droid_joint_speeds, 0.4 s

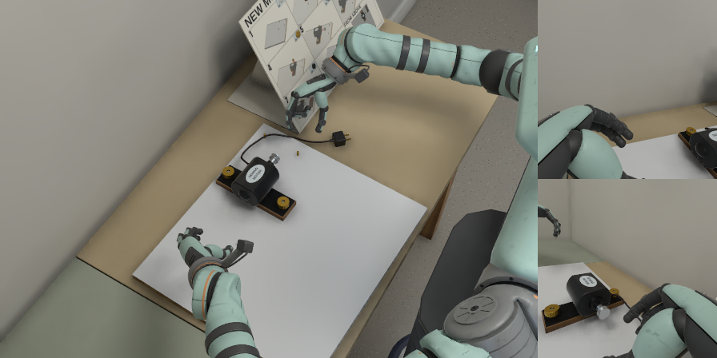R joints 36 44 -19 82 110 -69 13, 547 -197 101, -21 58 -78, 89 44 8, 29, tips 13 11 104, 13 68 105, 5 36 62. L joints 56 68 -61 102 77 -25 71, 558 157 154, -1 -71 -70, -100 2 0, 50, tips 13 -8 104, 18 -70 105, 4 -71 105. Torso joints 223. Base. Camera 142 732 1336, 27 -51 -82, -88 -47 0

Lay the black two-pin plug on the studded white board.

[0.19, 0.04, -0.08, -0.16, 0.25, -0.48, -0.46, 0.64, 0.000, 0.000, 0.000, 0.000, 0.000, 0.000, 0.000, 0.000, 0.000, 0.00, 0.00, 0.00, 0.00, 0.00, 0.00, 0.00, 0.37, 0.000, 0.000, 0.000, 0.000, 0.000, 0.000, 0.000, 0.000, 0.000, 0.000, 0.000, 0.000, 0.000]
